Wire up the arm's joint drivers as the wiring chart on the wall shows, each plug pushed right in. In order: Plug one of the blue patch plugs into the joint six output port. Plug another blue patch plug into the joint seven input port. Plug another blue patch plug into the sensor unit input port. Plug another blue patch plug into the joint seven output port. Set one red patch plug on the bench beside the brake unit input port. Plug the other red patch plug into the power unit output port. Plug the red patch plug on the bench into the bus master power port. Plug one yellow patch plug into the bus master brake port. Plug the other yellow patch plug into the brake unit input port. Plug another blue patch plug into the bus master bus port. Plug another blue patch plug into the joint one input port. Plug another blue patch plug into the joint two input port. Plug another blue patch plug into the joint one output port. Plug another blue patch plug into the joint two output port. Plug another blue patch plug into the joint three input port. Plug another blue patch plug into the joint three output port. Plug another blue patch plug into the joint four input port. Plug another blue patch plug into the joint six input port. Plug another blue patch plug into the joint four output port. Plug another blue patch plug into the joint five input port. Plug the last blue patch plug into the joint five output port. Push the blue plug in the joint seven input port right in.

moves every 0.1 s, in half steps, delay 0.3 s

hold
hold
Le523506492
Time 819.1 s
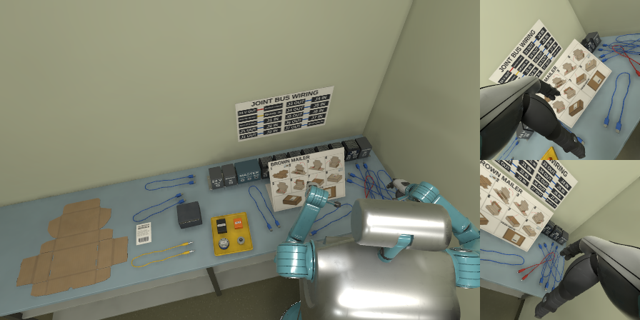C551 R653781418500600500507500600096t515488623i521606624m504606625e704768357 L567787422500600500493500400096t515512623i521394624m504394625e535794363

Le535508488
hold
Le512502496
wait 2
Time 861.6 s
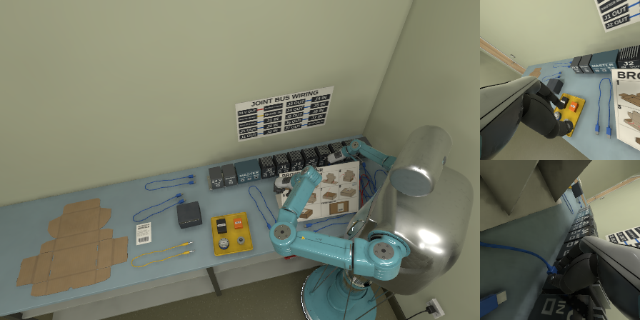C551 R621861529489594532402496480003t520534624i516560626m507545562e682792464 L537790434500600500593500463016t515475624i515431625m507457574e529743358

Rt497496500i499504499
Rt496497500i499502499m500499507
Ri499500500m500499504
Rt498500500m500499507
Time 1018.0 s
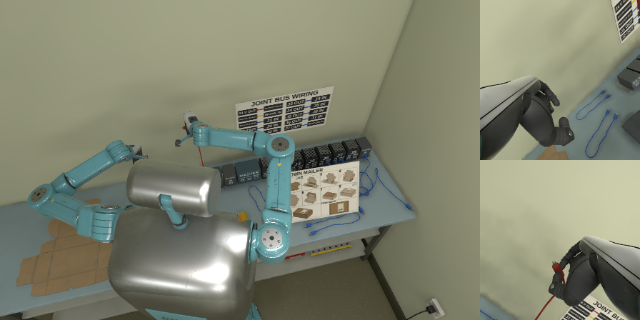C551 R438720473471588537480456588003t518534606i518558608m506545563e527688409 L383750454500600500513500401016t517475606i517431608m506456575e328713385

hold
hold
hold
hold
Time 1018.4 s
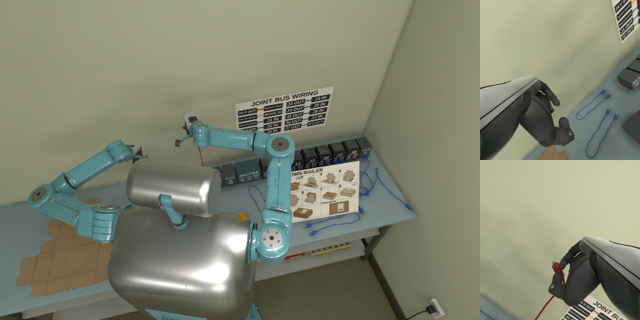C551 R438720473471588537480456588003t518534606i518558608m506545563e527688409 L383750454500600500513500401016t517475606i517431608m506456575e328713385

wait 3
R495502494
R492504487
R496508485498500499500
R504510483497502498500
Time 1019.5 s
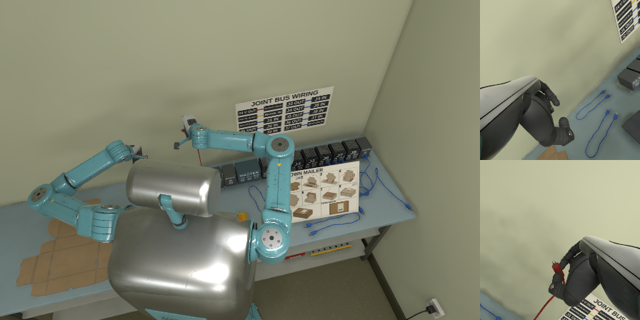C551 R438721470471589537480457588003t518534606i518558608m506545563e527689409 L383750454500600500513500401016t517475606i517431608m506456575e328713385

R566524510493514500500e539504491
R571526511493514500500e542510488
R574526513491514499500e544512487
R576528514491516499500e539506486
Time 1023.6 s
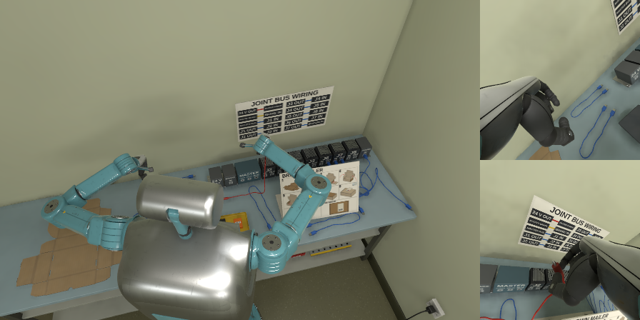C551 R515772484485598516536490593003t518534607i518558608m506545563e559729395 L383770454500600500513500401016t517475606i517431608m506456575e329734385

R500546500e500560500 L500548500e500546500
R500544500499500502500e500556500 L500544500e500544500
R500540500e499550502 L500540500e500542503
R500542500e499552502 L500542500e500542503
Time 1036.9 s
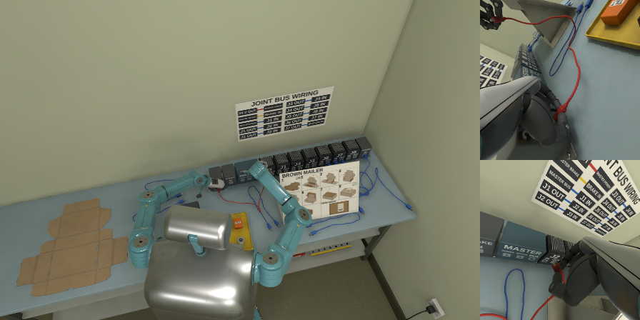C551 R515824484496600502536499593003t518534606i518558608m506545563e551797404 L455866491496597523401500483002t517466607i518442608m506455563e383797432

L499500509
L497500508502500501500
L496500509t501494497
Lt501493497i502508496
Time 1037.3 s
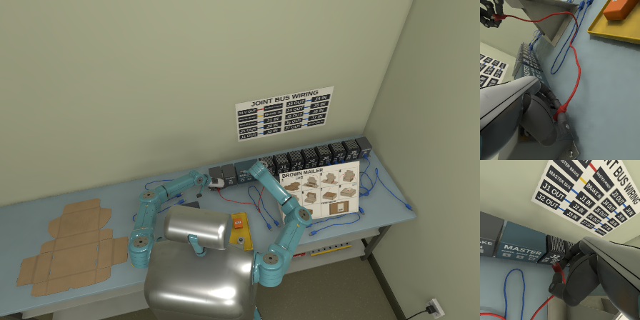C551 R515824484496600502536499593003t518534606i518558608m506545563e551797404 L454866493496597524402500483002t518466607i518442608m506455563e384797432

Lt501492497i502509495
Lt500491496i502510494
Lt500490495i502511493
Lt500487493i502514491
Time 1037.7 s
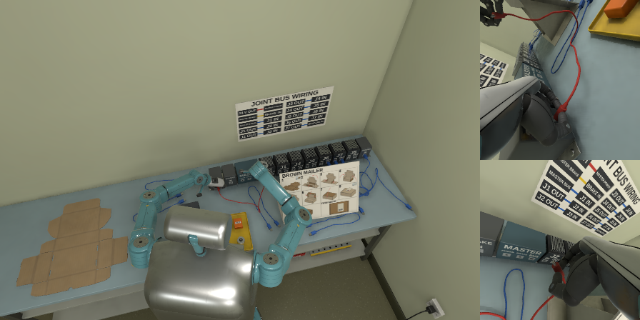C551 R515824484495600502536499593003t518534606i518558608m506545563e551797404 L454866494496597525402500483002t519466606i519443608m506455563e385797432

Lt501480489i503519486m500500501
Lt502478487i502520485
L498500506i503521484
L495500511m500500499
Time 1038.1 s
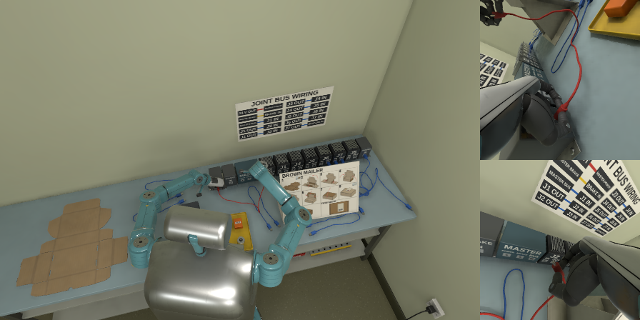C551 R515824484496600502536499593003t518534606i518558608m506545563e551797404 L454866494496597525402500483001t519466606i521443608m506455563e384797432

L492498514t502478486
L491496516503498500500
L489496519
L487496522
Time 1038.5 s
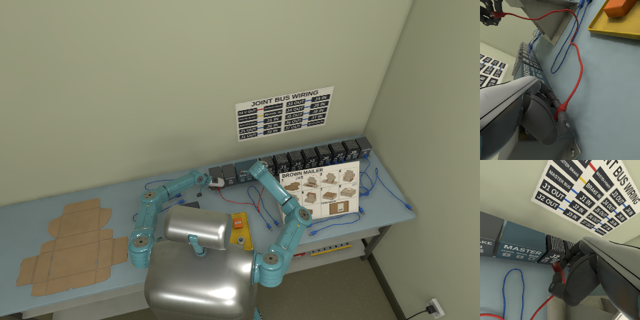C551 R515824484495600502536499593003t518534606i518558608m506545563e551797404 L454866494496597524401500483001t519465606i519443608m506455563e385798432

L485496524
L485496521502496501500
L485496521
L486496520
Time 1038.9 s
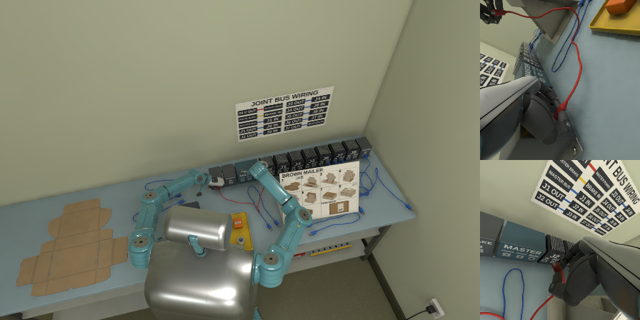C551 R515824484495600502536499593003t518534606i518558608m506545563e551797404 L454866496496597525401500483001t520465606i519443608m506455562e386798432

L491496509500498500500
L497496500500500500500
L498498499498500499500
hold
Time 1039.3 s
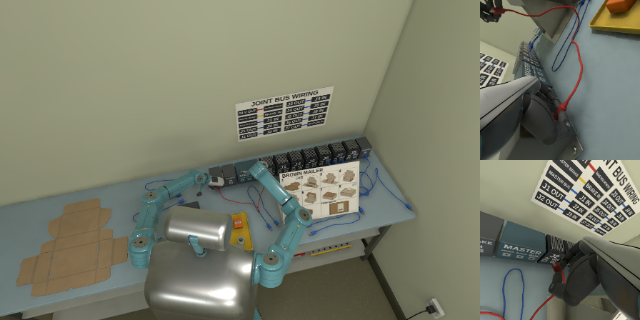C551 R515824484495600502536499593003t518534606i518558608m506545563e551797404 L454866496495597525402500482001t520465606i519442608m506455562e386798432

R500500500
hold
Lt501483490i504517489
Lt500494497i501507497
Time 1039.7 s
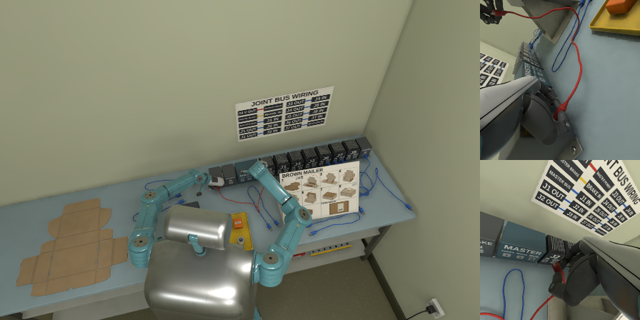C551 R515824484495600502536499593003t518534606i518558608m506545563e551797404 L454866495496597525401500483001t519465606i518442608m506455562e386798432

Lt500501500i500499500
Lt500501500
Lt500502500i500498500
Lt500503500i500498500
Rt501505498i501494496 Lt499506500i499494499m500500502
Lt499508501i499491499m500500503
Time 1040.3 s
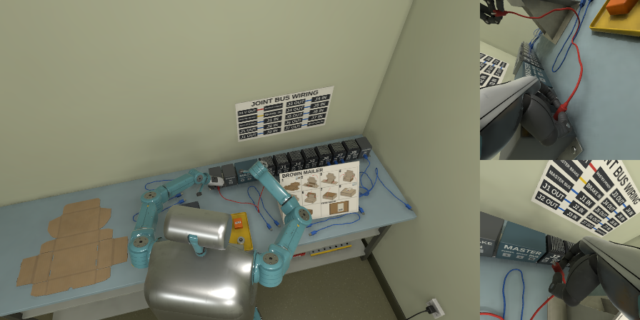C551 R515824484496600502536499593003t518534606i518558608m506545563e551797404 L454866495496597525402500483003t519466606i518440609m506455562e386798432

Lt499505500i499493499m500500507
Lt499502500i500497500m500503509
Lm500500511
L501494498m500499511
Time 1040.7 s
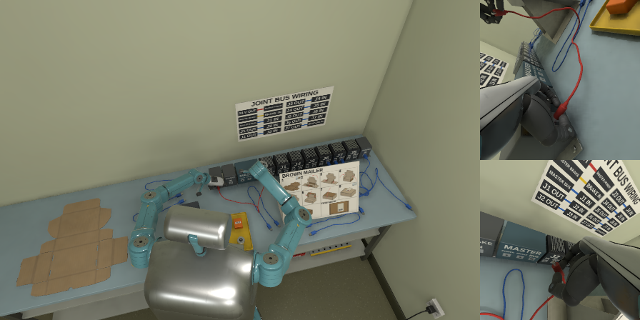C551 R515824484496600502536499593003t518534606i518558608m506545563e551797404 L454866495496597525402500483013t518473607i517433608m506456564e386798432

L502488497
L502478494
R497504500 L504468491498498499500m500499502
R488518499 L512456486494496498500m500499498e490468507
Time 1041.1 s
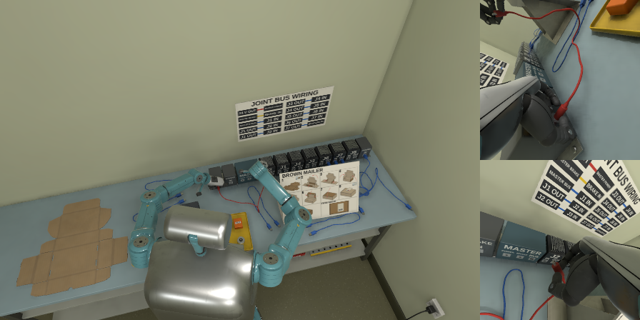C551 R515824484496600502536499593003t518534606i518558608m506545563e551797404 L454865495496597525402500482014t517474606i517432608m506456577e385798432

R478532497 L521446481488492499500m500500496
R465550495 L535436475482488497500
R455568495500502500500 L543430474477482494500m500502497
R446582494500506497500 L545430485476478493500m500501498
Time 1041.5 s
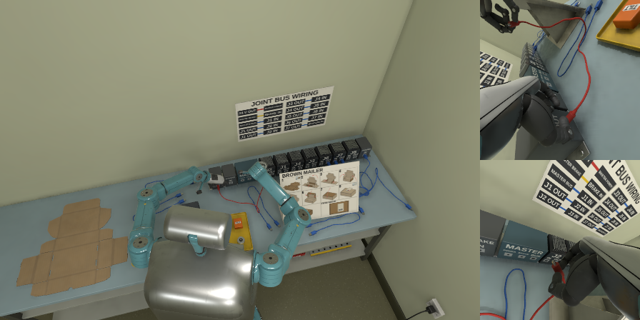C551 R513827484496600502536500593003t518534606i518558608m506545563e551798404 L456857493496597522402501480015t517474606i517432608m506455579e383793433

R440584494498512496500 L543436498479474495500
R441582497498520496500 L536448511485474494500
R447576499498526496500 L528462520491478496500
R456564500498528496500t500506498i501494497e430512512 L517478522497484498500
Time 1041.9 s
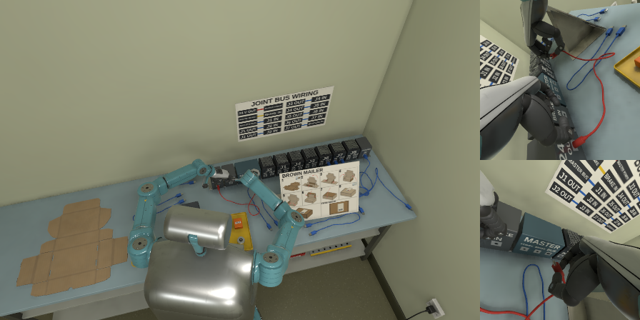C551 R503842483497600502539500592003t519534606i518558608m506545563e544805404 L464843488498600506406500466014t517473606i517432608m506456575e385786435

R467548501498526496500t500508497i501492496 L509486519500488500500
R479532502500518497500i502491495 L505494511
R486520500500510500500i501492496 L502498504500498500500
Rt500505498i501495497 L500500503
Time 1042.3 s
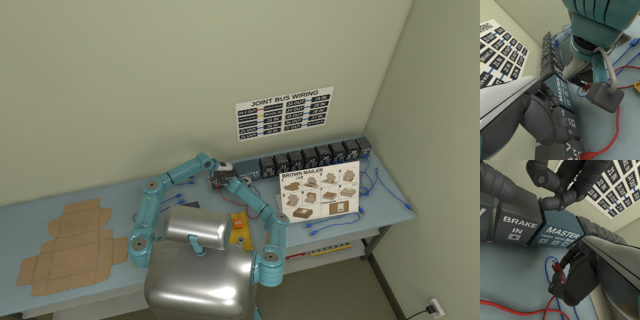C551 R493857482500600500556500583003t518534606i518558608m506545563e529810406 L470836492500600500412500453014t517473606i517432608m506456574e392782437

R498502499500502500500
hold
hold
R496508502
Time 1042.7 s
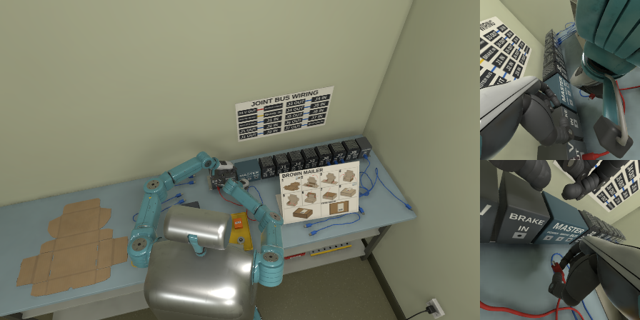C551 R490861483500600500561500579003t518534607i518558608m506545563e523810407 L470835493500600500413500451014t517473606i517432608m506456574e394781437

R494518505
R490530507
R486538510
R485540511e470496504
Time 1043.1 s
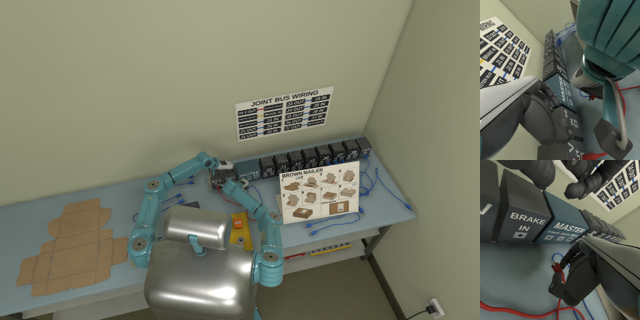C551 R490862483500600499562500579003t518534607i518558608m506545563e522810407 L470835493500600500413500451014t517473606i517432608m506456574e394781437

R484536513502500501500i501494497e471490506
R486528512t500507497i501493496e471488506
R487518511t500505498i501495497e472488505
R491510509e479490505
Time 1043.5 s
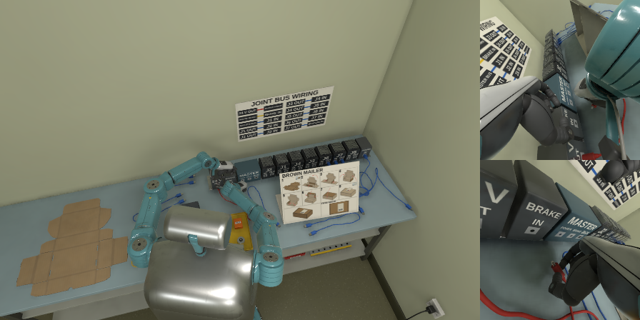C551 R487870485500600499561500579002t518534607i518558608m506545563e516810407 L470835493500600500413500451014t517473606i517432608m506456574e394781437

R492508504e488492504
hold
hold
hold
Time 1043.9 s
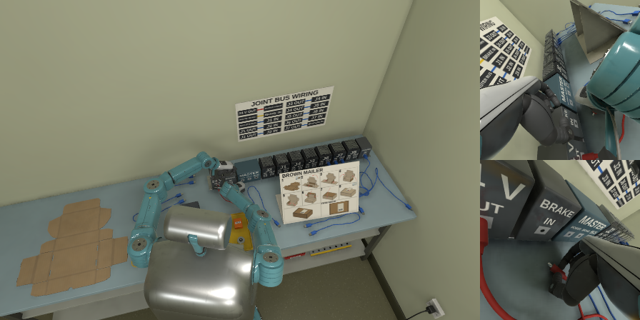C551 R484874487500600500562500579002t518534606i518557608m506545563e510808408 L470835493500600500413500451014t517473606i517432608m506456574e394781437

hold
hold
hold
hold
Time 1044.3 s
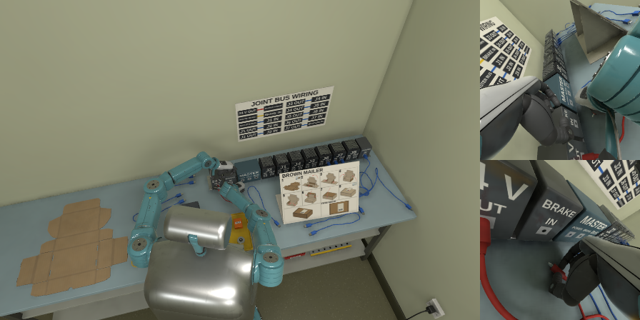C551 R484874487500600500562500579002t518534606i518557608m506545563e509807409 L470835493500600500413500451014t517473606i517432608m506456574e394781437

hold
hold
hold
hold
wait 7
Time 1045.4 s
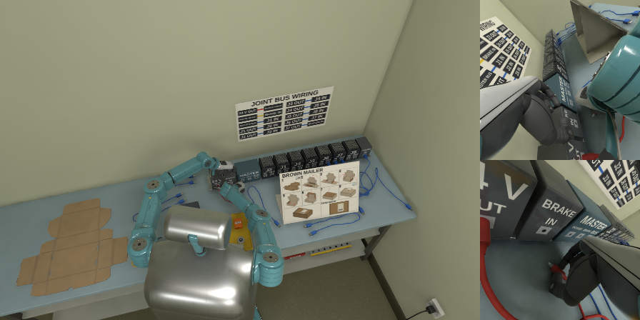C551 R484874487500600500562500579002t518534606i518557607m506545563e509807409 L470835493500600500413500451014t517473606i517432608m506456574e394781437

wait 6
Rt500503499i500497499
Rt500501500i500499500
Rt500499500i500501500
Rt500498500i500502500
Rt500497500i500502499
Rt500496501i500503499
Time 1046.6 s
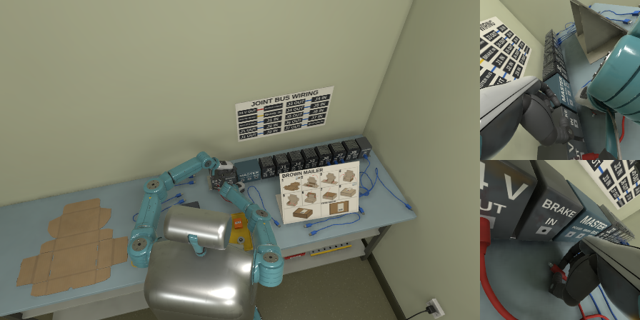C551 R484874487500600500562500579002t518534607i518558608m506545563e509807409 L470835493500600500413500451014t517473606i517432608m506456574e394781437

Rt500491501i499509500m500499504
Rt499493499i499509500m500498507
Rt499496499m500498507
Rm500500506
